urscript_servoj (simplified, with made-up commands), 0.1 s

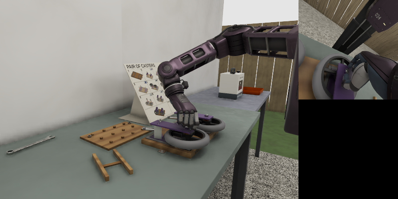R joints 99 21 -120 85 136 -81 -122, 415 -55 74, 0 0 -100, -98 18 0, 11, tips 15 23 90, 14 56 92, 5 37 62, -9 34 55, -18 33 50. Torso joints 641. Base. Camera 18 457 307, 73 -65 -21, -66 -75 1
servoj([1.7201, 0.3635, -2.1024, 1.4812, 2.3794, -1.4113, -2.1230])
rq_move(221)
set_thumb([0.015, 0.023, 0.090])
set_index([0.014, 0.056, 0.092])
set_middle([0.005, 0.037, 0.062])
set_ring([-0.009, 0.034, 0.055])
set_little([-0.018, 0.033, 0.050])
set_torso([0.641])
set_base([0.000, 0.000, 0.0000])

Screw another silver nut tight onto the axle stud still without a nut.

servoj([1.7215, 0.3625, -2.1031, 1.4846, 2.3725, -1.4097, -2.1237])
rq_move(222)
set_thumb([0.014, 0.022, 0.091])
set_index([0.014, 0.056, 0.091])
set_middle([0.005, 0.037, 0.063])
set_base([0.000, 0.000, -0.0007])
